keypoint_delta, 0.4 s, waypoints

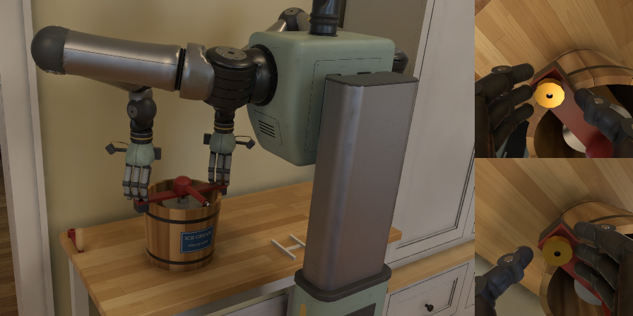R -13 576 1393, 0 100 0, -10 0 -99, 41, tips 0 -30 145, 23 28 146, 0 28 147, -23 27 146. L -230 574 1251, -1 100 0, 13 1 99, 41, tips 0 30 145, 23 -28 146, 0 -29 146, -23 -28 146. Base. Camera 806, 2 35 94, 100 -6 0

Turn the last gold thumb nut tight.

R498500499453501478545501520t500500500m500500500r500500500 L497500499454500480547501519t500501500i500500500m500500500r500500500 B500500500
